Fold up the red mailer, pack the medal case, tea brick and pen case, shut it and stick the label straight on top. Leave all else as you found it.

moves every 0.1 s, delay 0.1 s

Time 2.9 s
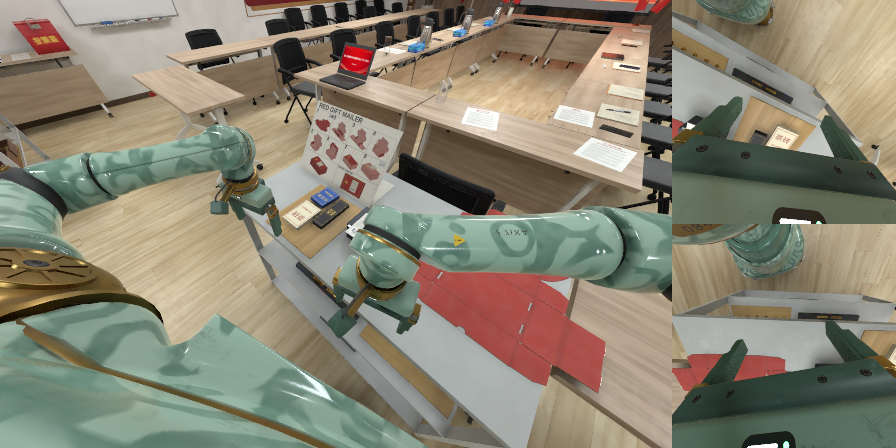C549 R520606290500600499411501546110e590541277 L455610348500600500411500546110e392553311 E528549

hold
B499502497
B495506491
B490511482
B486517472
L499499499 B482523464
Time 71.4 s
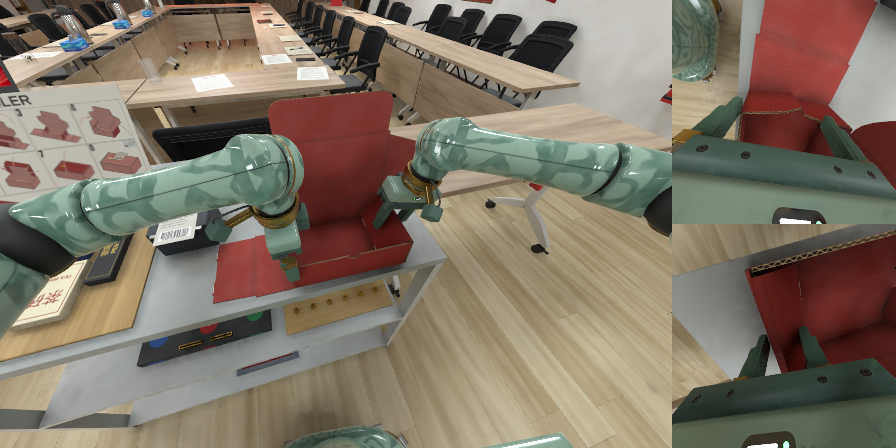C548 R534599340475597506406477474038e610542300 L481592319495599516472483595110e414550292 E492548

R501508506511502492496
R501507506511502493500
R501507506511502494497
R501506506510502495500
R501506506510502496496
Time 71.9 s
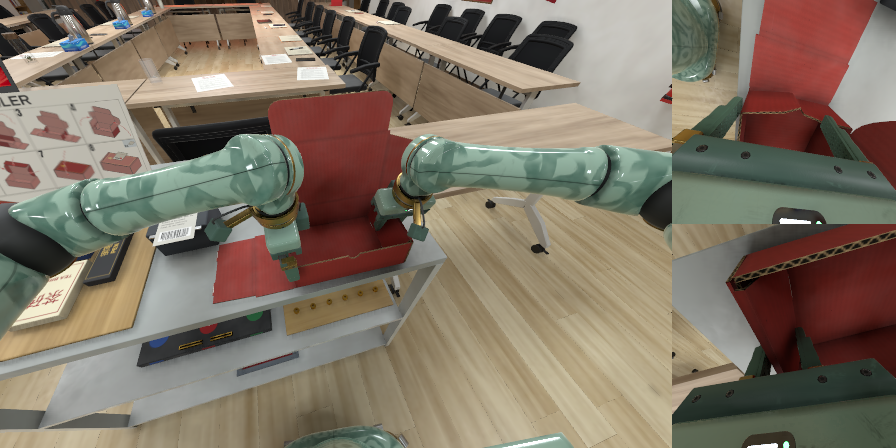C548 R534602342488596526404495474032e608541302 L481592319495599516472483595110e414550292 E492548

R501505506513502499500
R502504506514501502490
R504507504510500502500
R504510503
hold
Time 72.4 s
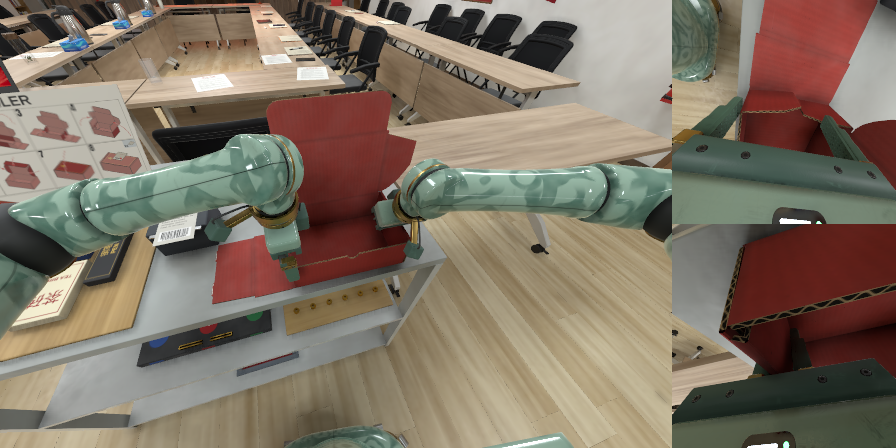C548 R535604345489589544403500476018e610544300 L481592319495599516472483595110e414550292 E492548

R503507501 L500510498
hold
hold
hold
L500503498
L500497499
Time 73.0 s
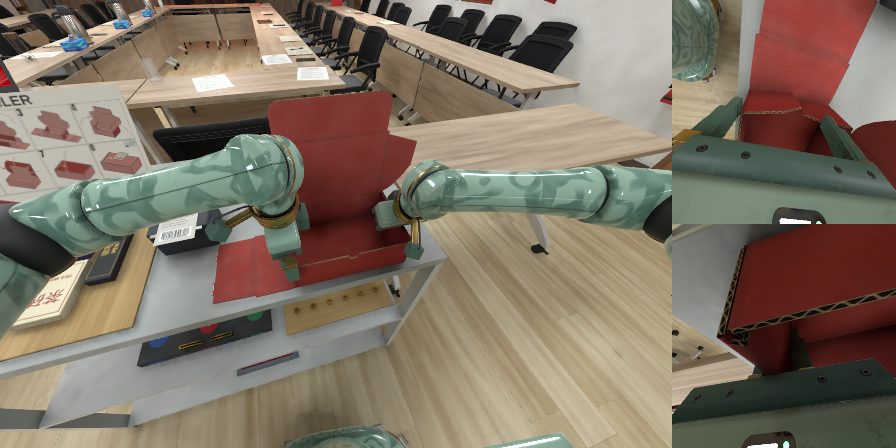C548 R535605345489589544403500476018e610544300 L481592319495599516472483595110e414550292 E492548

L500496499
hold
hold
hold
hold
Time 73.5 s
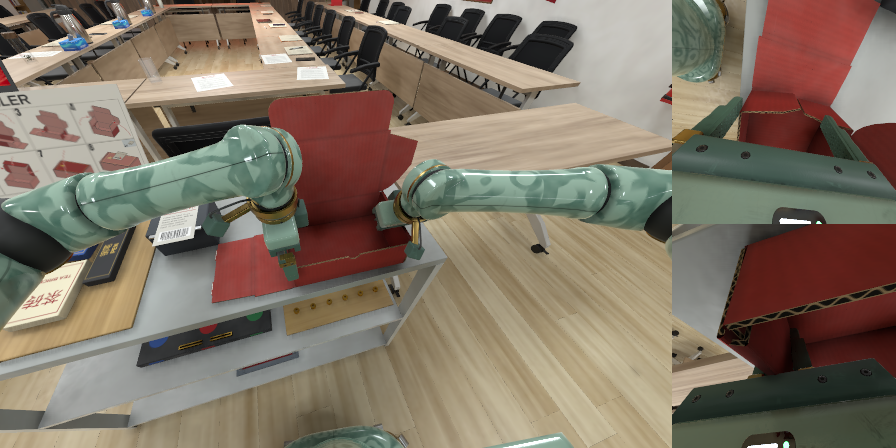C548 R536605344489589543403500476018e610544300 L481591318496599512472487595110e414548292 E492548

R502503502501500500482
R502501502
R501501501501499501500
hold
hold
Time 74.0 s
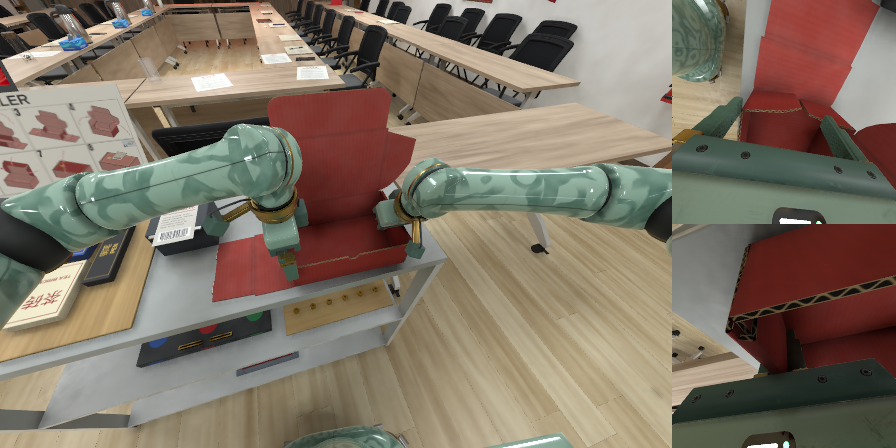C548 R536604344490590543403500476009e610544300 L481591318496599512472487595110e414548292 E492548

hold
R500505500501499501508
R500511500
R500515500
R500516500
hold
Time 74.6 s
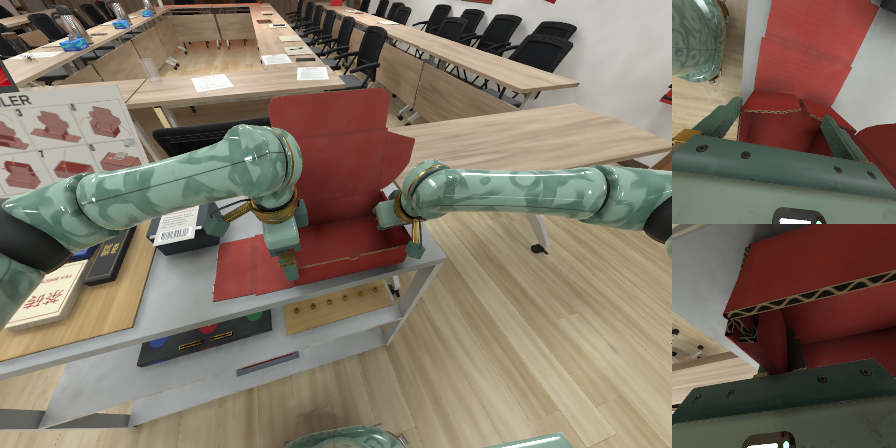C548 R536605345489589544403501475009e610545300 L481591318496599512472487595110e414548292 E492548

R500515500
R500515500
hold
hold
hold
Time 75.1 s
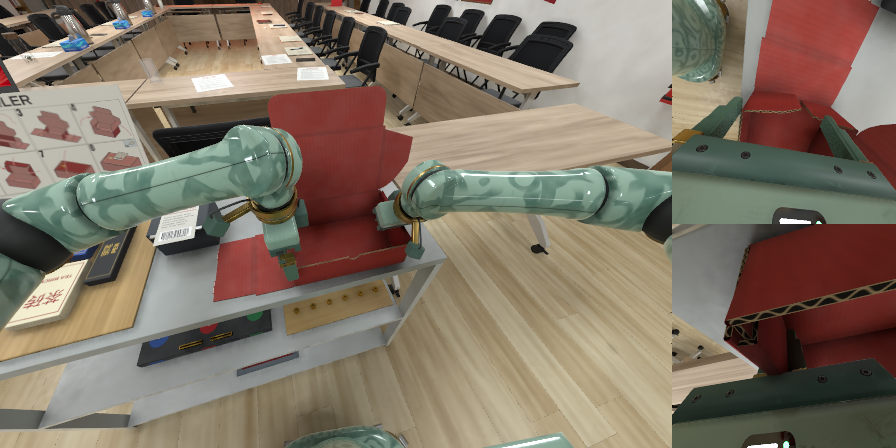C548 R536605345490589543403501475009e610545300 L481591318496599512472487595110e414548292 E492548

hold
L499496504499502499500
L498493506499503499500
L499498505
R500515500501500501500 L500507502500501500491
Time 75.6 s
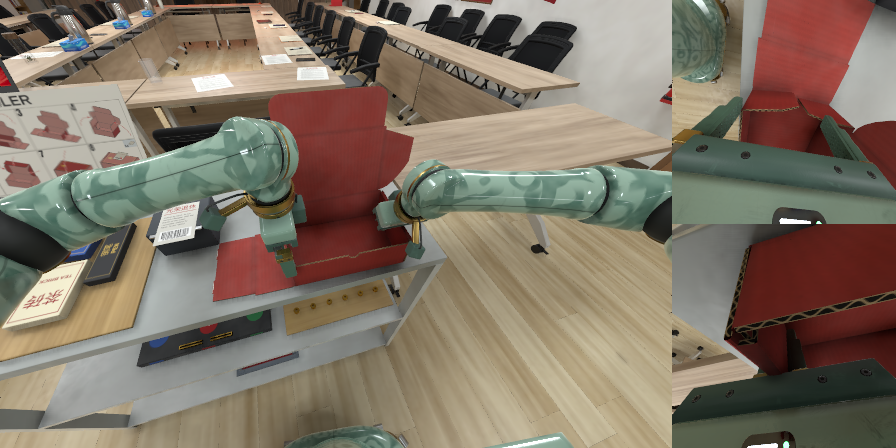C548 R536605345489590543403500475009e610545300 L480589320497599511474488596110e413548292 E492548

L501511500
L501510499
L501507499
hold
hold
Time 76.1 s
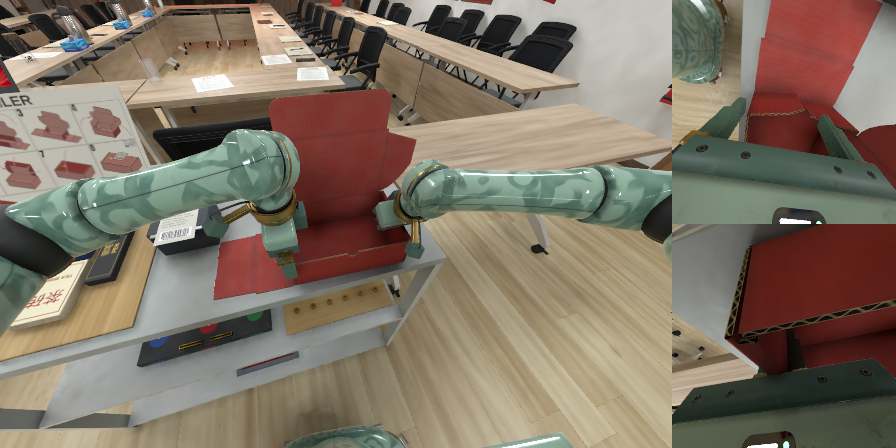C548 R536606345490590543403501476009e610545301 L481592319497599513475487596101e413550292 E492548

hold
R499510501502500501504
R499507501503500501500 L498501502
R499506501 L493485498498496499500
L486470494498491499500e487473497
L481470493497482498500e481472493
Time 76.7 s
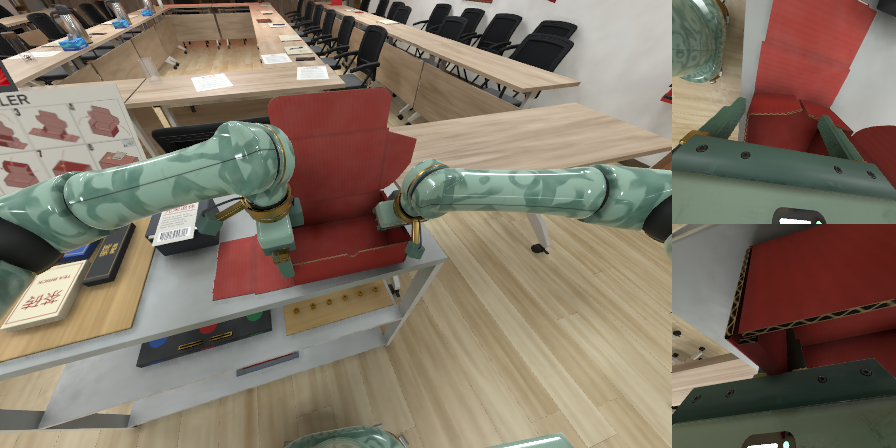C548 R536605344490590543403501476009e610544300 L478586317497599512469488594101e410544291 E492548

L477483494497474497496e479479490
L474493496497470496500e477486487
L474497497497470496495e476490485
L474499497497470497500e477492484
R500506501 L474501497497470497496e478495484
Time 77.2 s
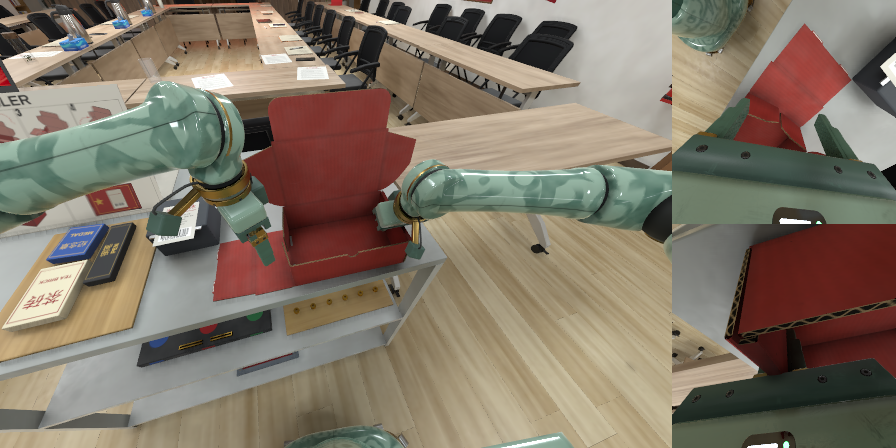C548 R536606345490590543403501476009e610545300 L465581315499600506426495568092e398537284 E492548

L474505498498470497500
L476510499498470497497
L480515500498470497500
L485520501497470497500
L489524502497470497500
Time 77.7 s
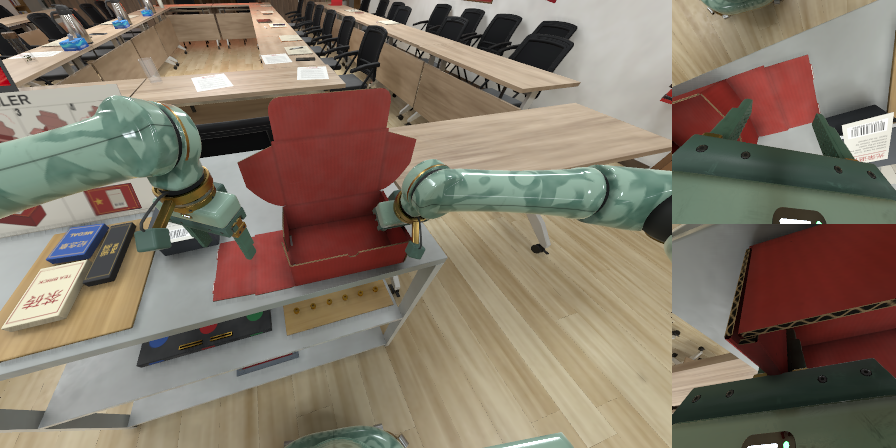C548 R536605345490590543403501476009e610544300 L453587315502600503402502519085e389538276 E492548

L493525502498470497500
L495527502499473497500
L496528503499477497500
L496529503499486498500
L496528503e500520496
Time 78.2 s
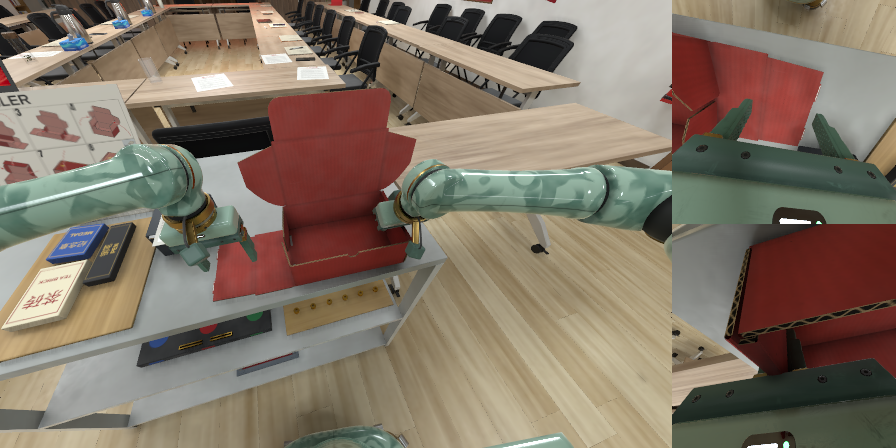C548 R536605345490590543403501476009e610544300 L450601316507600501403507476085e387544273 E492548

L497523503
L498516502
L499508501
hold
hold
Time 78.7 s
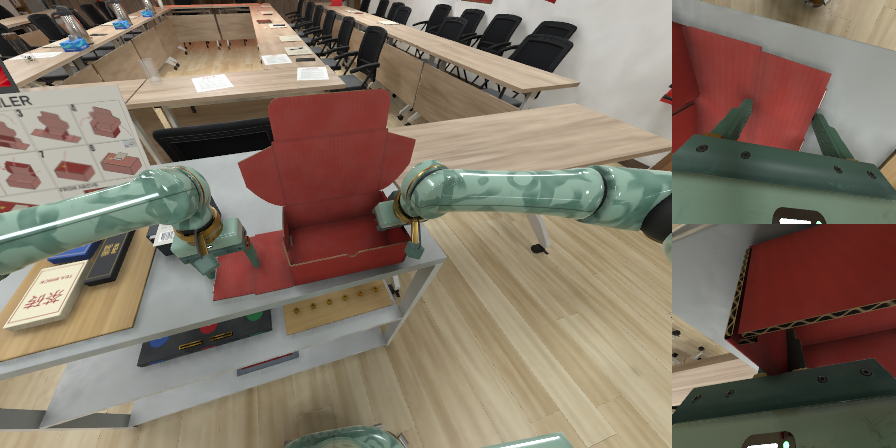C548 R536606345490590543403501476009e610545300 L449608317506600502403506475084e387549273 E492548

L501503501
L505500503500501499500
L506498504500502498500
L505499503
hold
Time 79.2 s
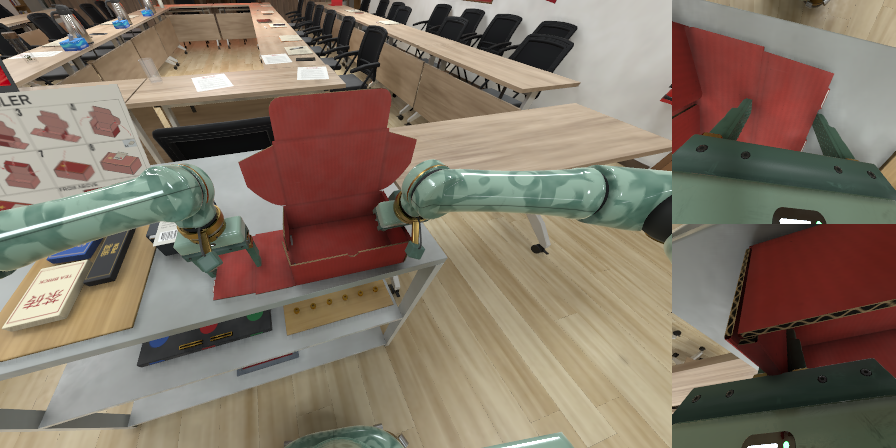C548 R537605345490590543403501476009e610544300 L450607318506600501403506477086e388549274 E492548

hold
L503500501
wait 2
L504494500
L504488500
L505484500501500498500
L507482501501500496500
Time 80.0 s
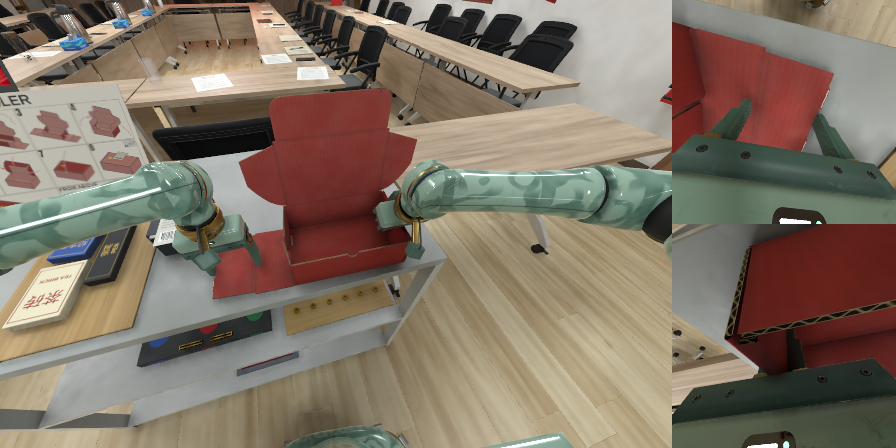C548 R537606345491590543403501476009e610545300 L451605318506600501403506477086e388547274 E492548

L509481501501500494500
L510481502502500492500
L512481502502501491500
L513482503502501490500
L516483503502500490500
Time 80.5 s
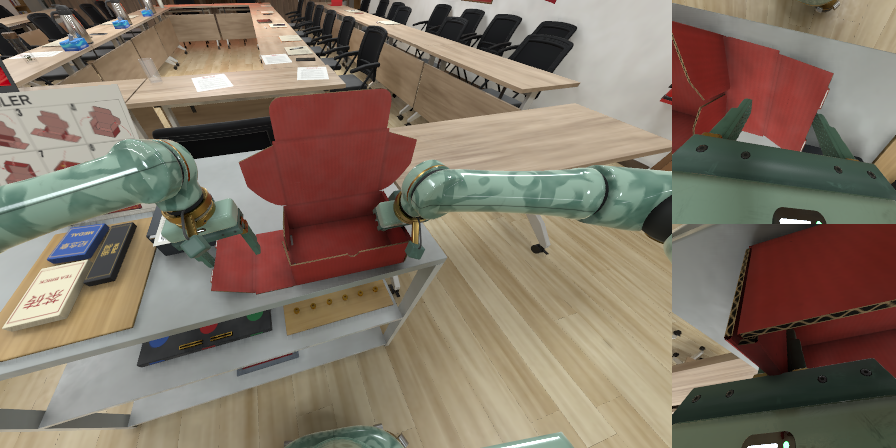C548 R537606345490590543403501476009e610545300 L453596318514599504404515477086e387544273 E492548

L518484504502500490500
L521487504502500492500
L523490505502500493500
L524493505501501494500
L521494503501501494469
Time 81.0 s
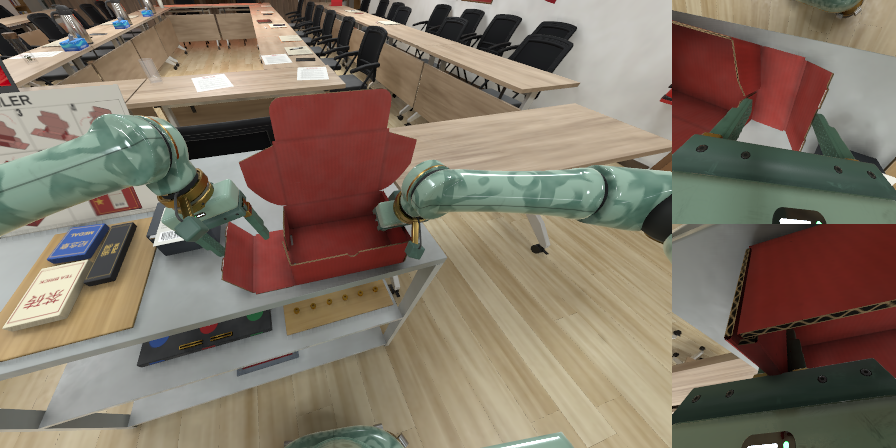C548 R536606345490590543403501476009e610545300 L461588320526596507406527477085e387543274 E492548

L499489494502500490500
L474482483503500485460
L454487478504500483461
L450500479504501484471
L452514482504501484500
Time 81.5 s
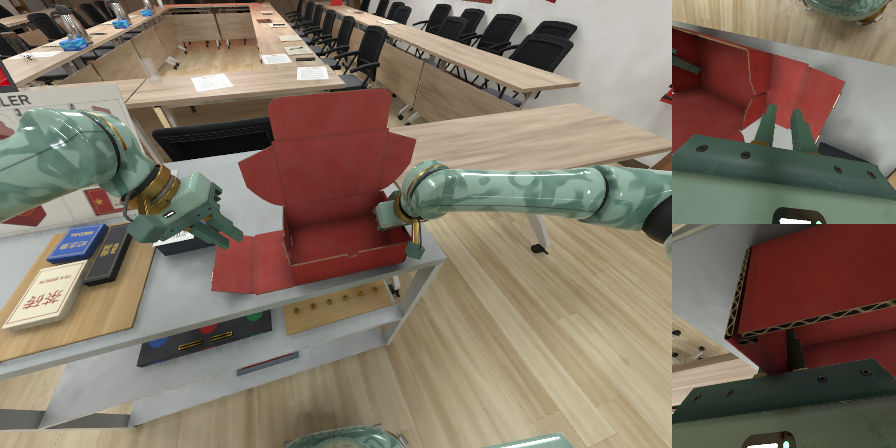C548 R536606345490590543403501476009e610545300 L452582314546588511414547479004e374546254 E492548

L457522485503500485500
L471531490503500489500
L487536496502500493500
L500536500501500496500
L506530501
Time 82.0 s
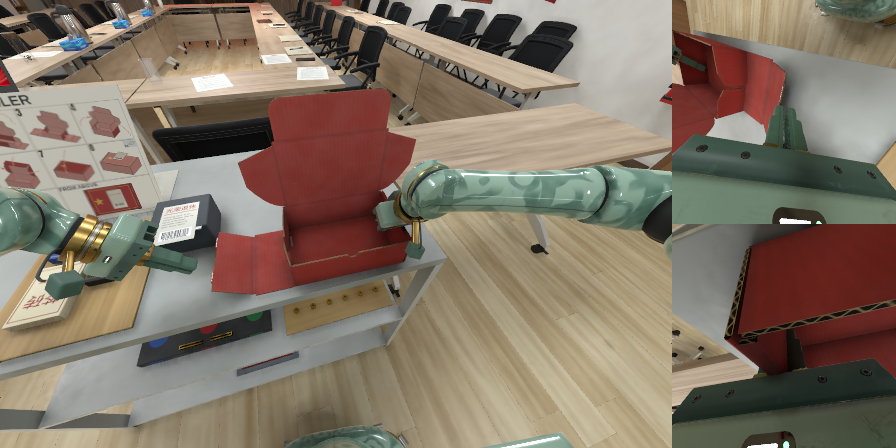C548 R536606345490590543403501476009e610545300 L437596309563576515426565482005e369550236 E492548

L505518501
hold
hold
hold
L512501502499499501500
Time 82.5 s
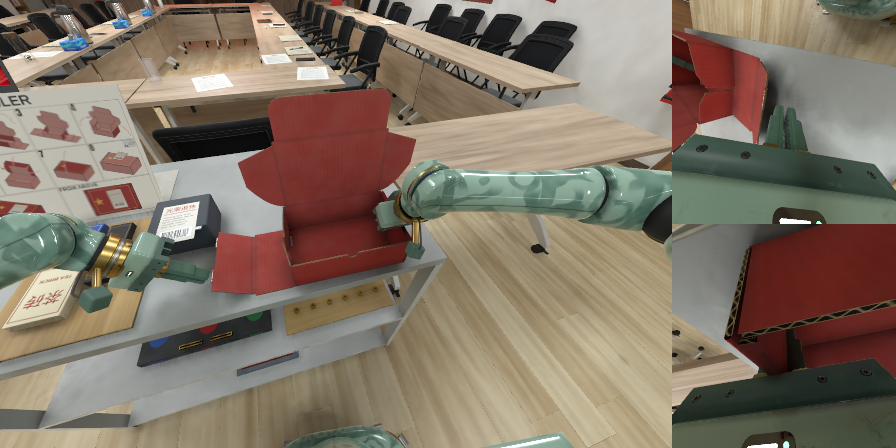C548 R536606345490590543403501476009e610545300 L438603309563576515426565482005e369551237 E492548

L522501504499498502500
L525493504
L520483504
L519483505
L520491506
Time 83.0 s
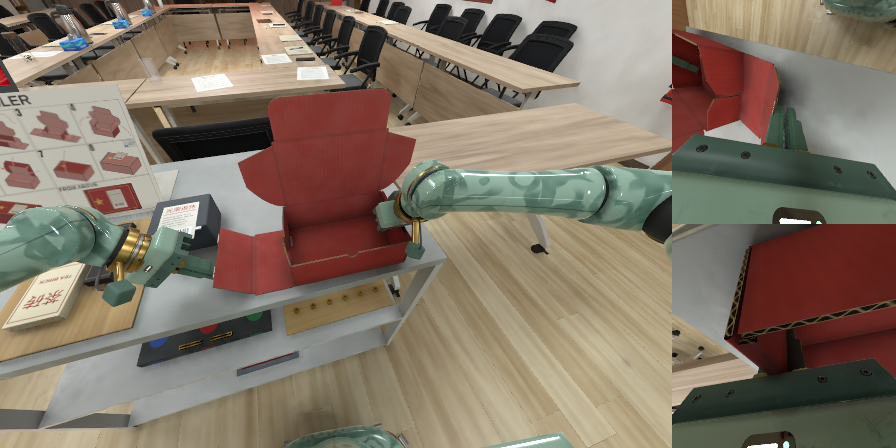C548 R536606345490590543403501476009e610545300 L448599311562577516425564481004e372553244 E492548

L519511505
L516525504
L511517503
L508497502500500499500
L510479503502500495500
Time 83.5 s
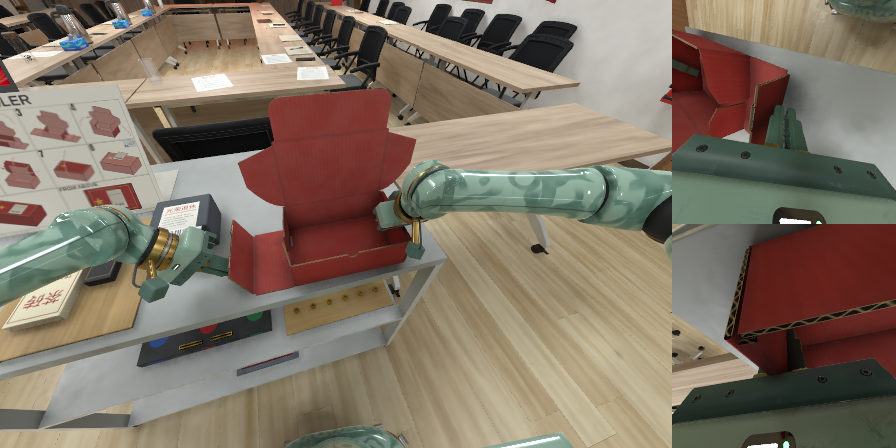C548 R536605345490590543403501476009e610545300 L455603313562577515425564481004e374557249 E492548

L513472504503500491525
L517471508503500489500
L521474513503500489527
L525483516503500488500
L528491517503500488509
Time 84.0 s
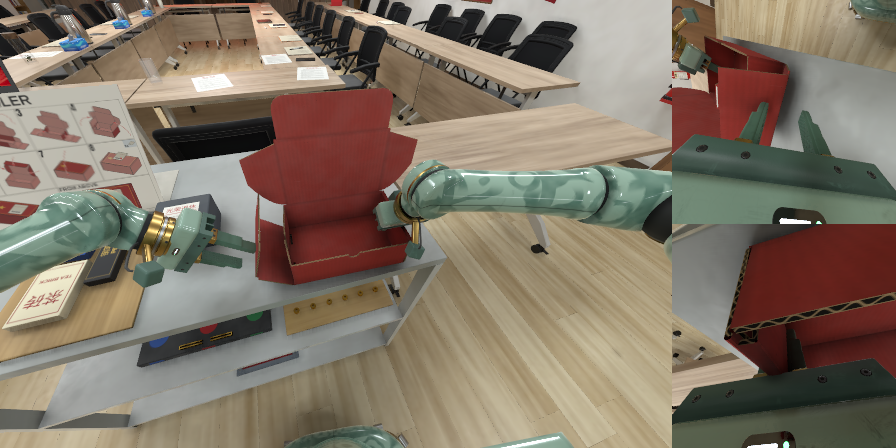C548 R536606345490590543403501476009e610545300 L464590317573565518437576484052e376558252 E492548

L532494518503500489500
L534493519502499492500
L528497515500499501500
L520500511497500510504
L515501509496500514500
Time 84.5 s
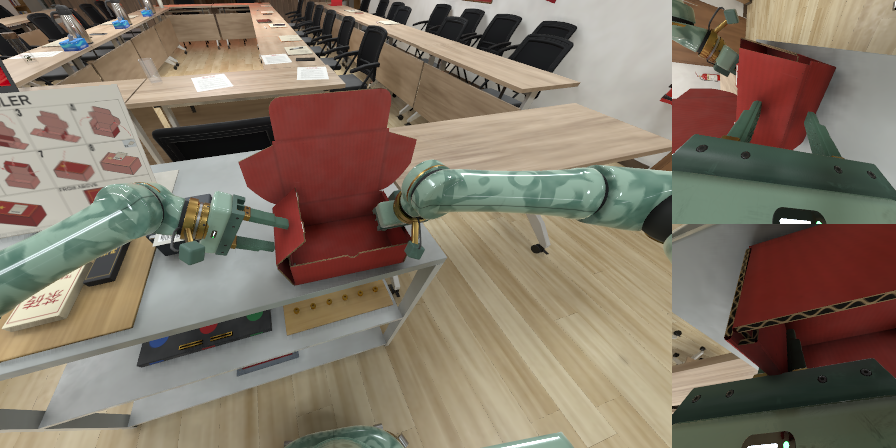C548 R536606345490590543403501476009e610545300 L479587325579558520444582486065e384561264 E492548

L513502509496499515500
L509505506497499514500
L505507503497500513503
L503509501497500513500
L503508501497500512500
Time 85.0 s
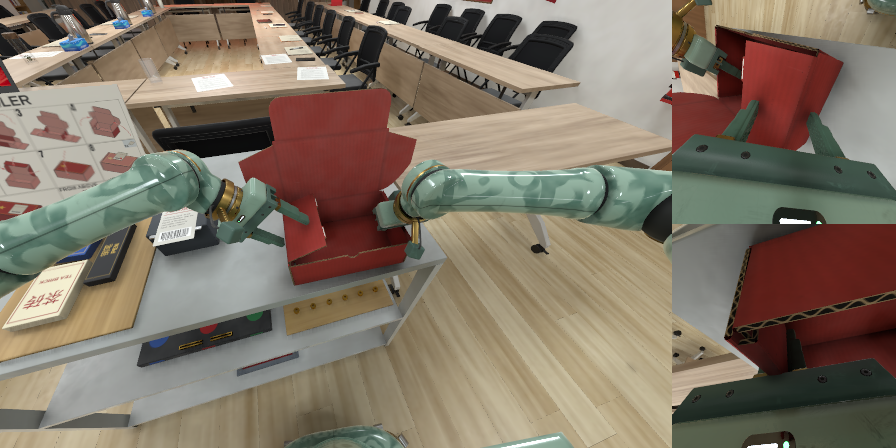C548 R536606345490590543403501476009e610545300 L484589328563576516426564481068e392554276 E492548

L502506501498500508500
hold
hold
hold
L500505500499500505495
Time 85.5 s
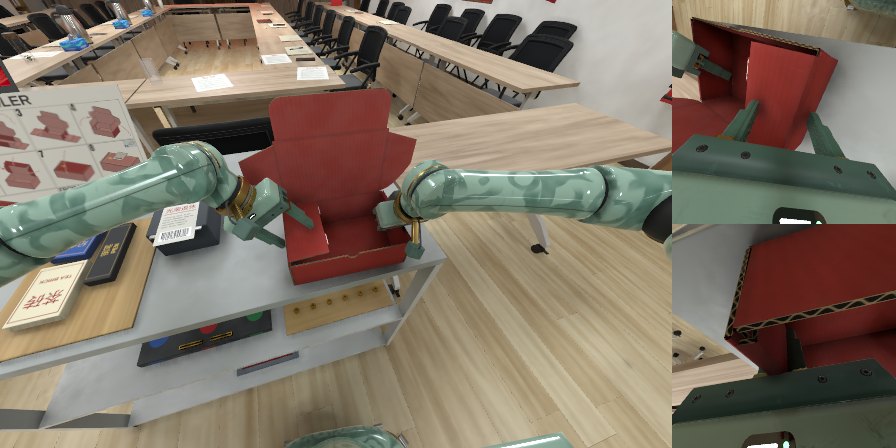C548 R536606345490590543403501476009e610545300 L484591328555582514420557480068e394552279 E492548

L500509500497500509491
L500510500497500512500
L500510501497500512493
L499509502499500513500
L498509503501499513493
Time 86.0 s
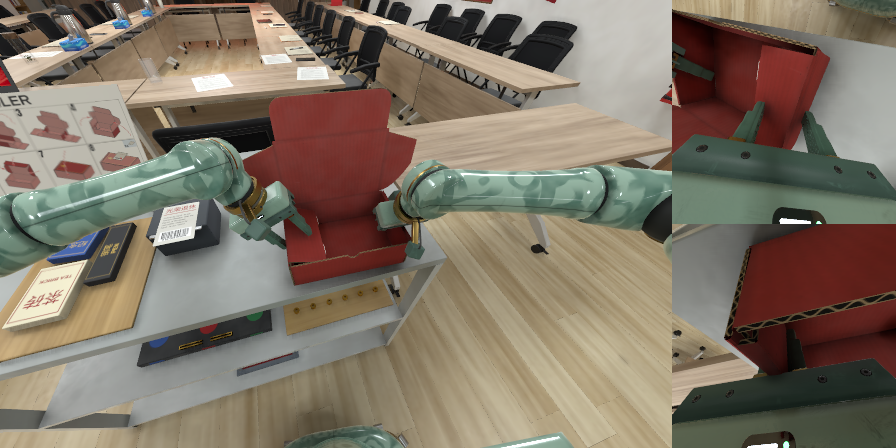C548 R537606345490590543403501476009e610545300 L484595328541591511412542478053e400548284 E492548

L497509503503499513500
L498509503503499513496
L497508504504499513500
L497508505505499513496
L496507505506498513500
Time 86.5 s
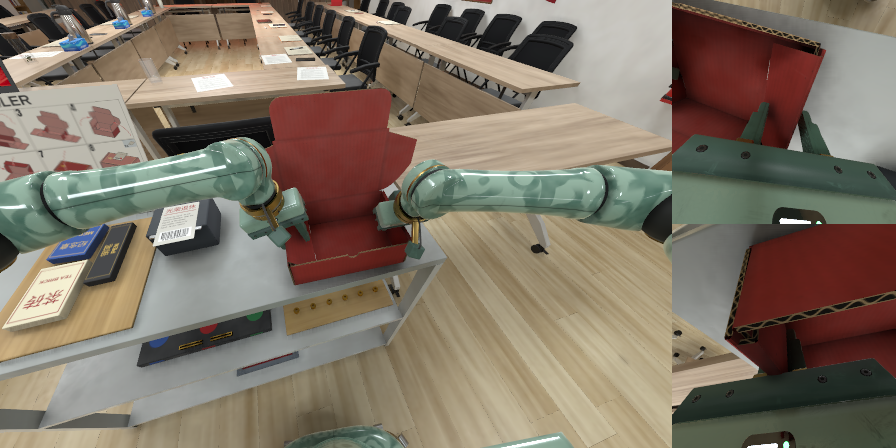C548 R536606345490590543403501477009e610545300 L482599329518597516405521478038e407542289 E492548

L497507505507498512497
L497506504507498511500
L496506504507498510496
L496505504507498510500
L496506506507498509496
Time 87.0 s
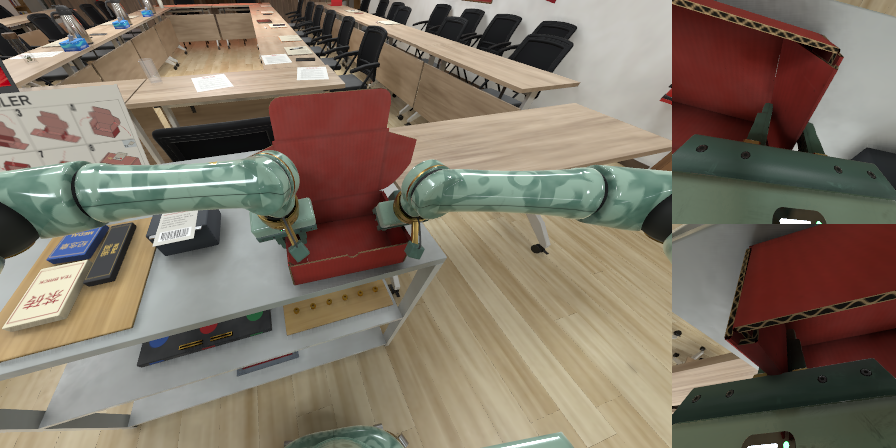C548 R536606345490590543403501476009e610545300 L481601331498596529403505476032e414539293 E492548

L495506505510498508500
L495506505513499506490
L494506503510500503500
L495508501504500502490
L493507500500499501490
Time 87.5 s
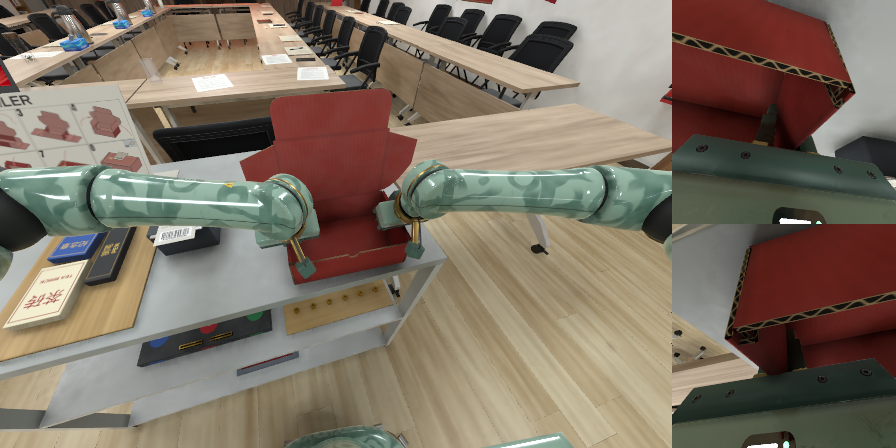C548 R537606345491590543403501477009e610545300 L480603333490589544403501476020e415539294 E492548

L495505499500499501493
L495505500500499501494
L496505500500499501495
hold
L497504501
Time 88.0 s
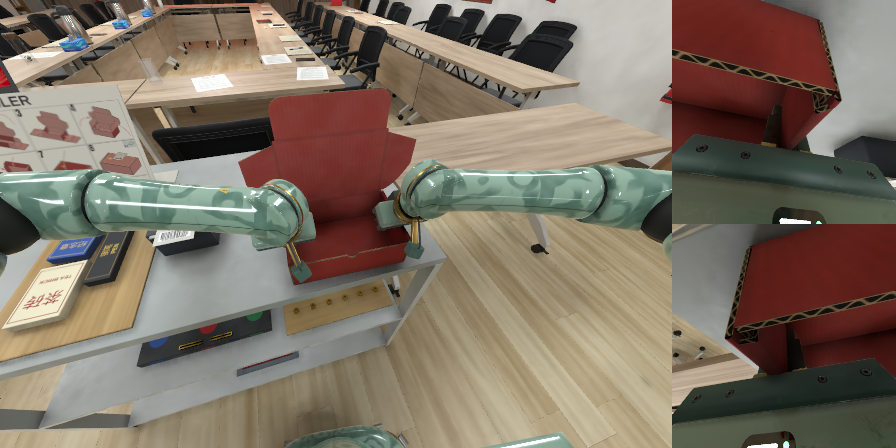C548 R536606345490590543403501476009e610545300 L478603332489589544403500477008e414539293 E492548

hold
L497504501500498500500
L497505501500498500508
L497511501
L497516501
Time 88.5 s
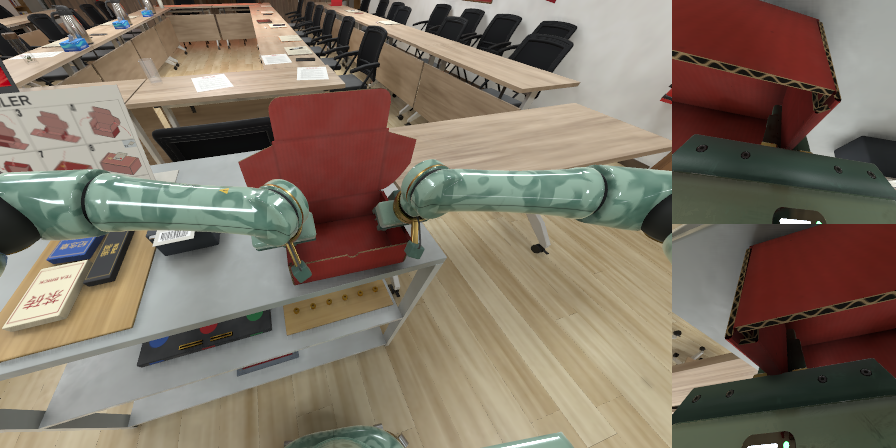C548 R536606345490590543403501476009e610545300 L478603332489589545403500476009e414539293 E492548

L496517500
hold
hold
hold
L497515501
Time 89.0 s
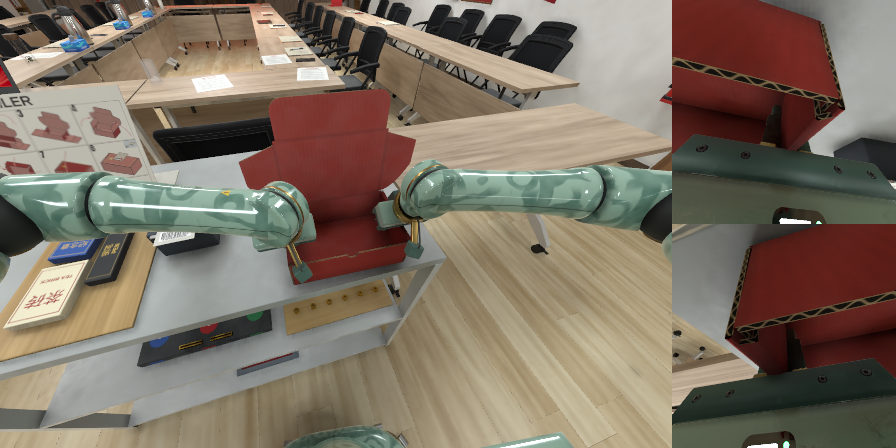C548 R536606345490590543403501476009e609545301 L478604332489589544403500476009e414540293 E492548

hold
hold
hold
hold
hold
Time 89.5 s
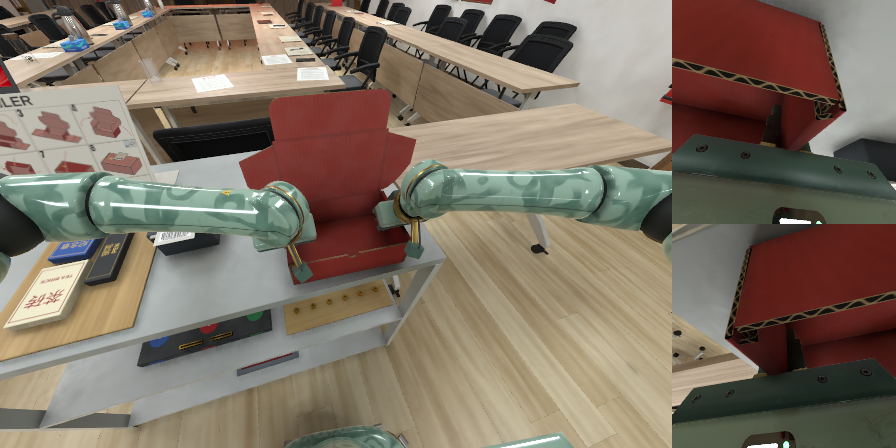C548 R536606345490590543403501476009e610545301 L478604332489589544403500476009e414540293 E492548

hold
L496514501500499501509
L495515501499499503500
L495514501
L495514501500499503500
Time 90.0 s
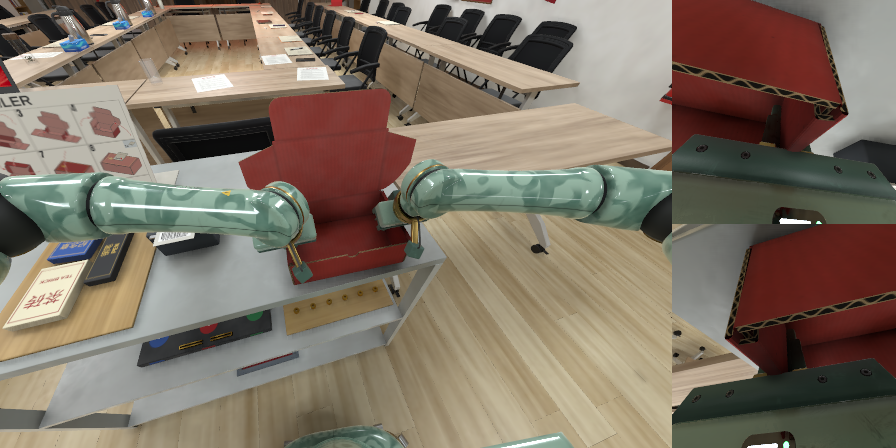C548 R536606345490590543403501476009e609545301 L478605332489590543403499476010e414540293 E492548

L495514501500499503510
L495513501
hold
L497513502
hold
